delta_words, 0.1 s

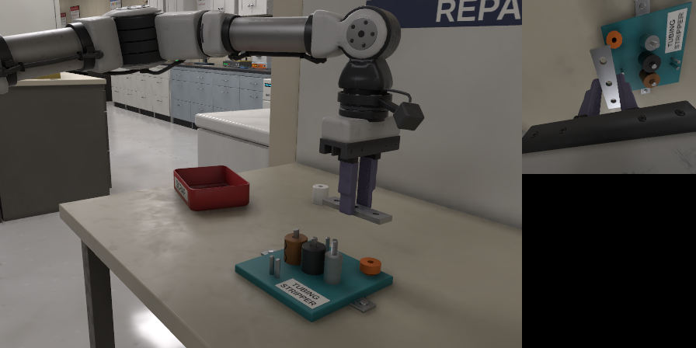R 137 200 596, 0 100 0, -78 0 -62, 25. Camera 292, 1 26 97, 100 -2 0

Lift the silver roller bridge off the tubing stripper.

R right 24 down 33 away 19 tipaway 0 close 25
